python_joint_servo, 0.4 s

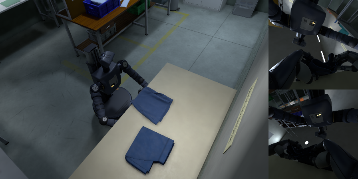R joints 67 36 -94 74 -155 -100 147, 480 -66 669, 16 77 62, -97 0 25, 1, tips 17 42 122, 23 59 126, 4 58 125, -12 52 122, -27 53 109. L joints 33 18 -29 82 -20 88 10, 470 29 691, 18 -82 55, 95 0 -31, 38, tips 15 -21 124, 21 -73 125, 4 -73 125, -13 -74 122, -28 -76 110. Torso joints 266. Base. Camera 1153 -858 2147, -42 48 -77, 80 59 -7
right.servo_j([1.164, 0.621, -1.644, 1.287, -2.698, -1.751, 2.563])
right.gripper.move(0.001)
right.move_thumb(0.017, 0.042, 0.122)
right.move_index(0.023, 0.059, 0.126)
right.move_middle(0.004, 0.058, 0.125)
right.move_ring(-0.012, 0.052, 0.122)
right.move_little(-0.027, 0.053, 0.109)
left.servo_j([0.577, 0.315, -0.512, 1.424, -0.353, 1.537, 0.167])
left.gripper.move(0.038)
left.move_thumb(0.015, -0.021, 0.124)
left.move_index(0.021, -0.073, 0.125)
left.move_middle(0.004, -0.073, 0.125)
left.move_ring(-0.013, -0.074, 0.122)
left.move_little(-0.028, -0.076, 0.110)
torso.move(0.266)
base.move(0.000, 0.000, 0.000)

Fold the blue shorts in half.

right.servo_j([1.166, 0.636, -1.645, 1.294, -2.697, -1.758, 2.567])
right.gripper.move(0.000)
right.move_thumb(0.019, 0.067, 0.110)
right.move_index(0.020, 0.040, 0.118)
right.move_middle(0.004, 0.049, 0.122)
right.move_little(-0.028, 0.053, 0.109)
left.servo_j([0.588, 0.308, -0.515, 1.402, -0.355, 1.547, 0.164])
left.gripper.move(0.051)
left.move_thumb(0.015, -0.013, 0.124)
left.move_index(0.021, -0.080, 0.125)
left.move_middle(0.004, -0.080, 0.125)
left.move_ring(-0.013, -0.081, 0.122)
left.move_little(-0.028, -0.083, 0.110)
